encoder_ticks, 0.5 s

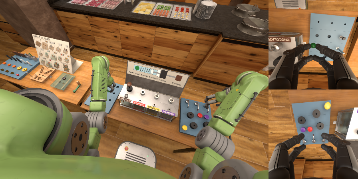R joints 24 -3 70 49 112 158 0, 494 -379 236, 0 0 -100, 4 100 0, 46, tips 18 -31 147, 18 31 146, -18 31 146, -18 -31 146. L joints 18 -22 77 57 122 145 12, 456 320 189, 0 1 -100, 4 100 1, 10, tips 18 13 146, 18 -14 146, -18 -6 143, -18 6 143. Torso joints 778. Base. Camera 100 20 831, 52 16 -84, 28 -96 0
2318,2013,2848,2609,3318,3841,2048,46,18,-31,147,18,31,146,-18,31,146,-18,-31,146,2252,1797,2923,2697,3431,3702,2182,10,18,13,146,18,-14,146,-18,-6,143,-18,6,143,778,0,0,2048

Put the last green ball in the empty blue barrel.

2319,2013,2847,2609,3319,3840,2048,46,18,-31,147,18,31,147,-18,31,147,-18,-31,147,2043,1880,2997,2592,3316,3844,2272,0,18,2,142,18,2,140,-18,2,140,-18,-1,140,778,0,0,2048
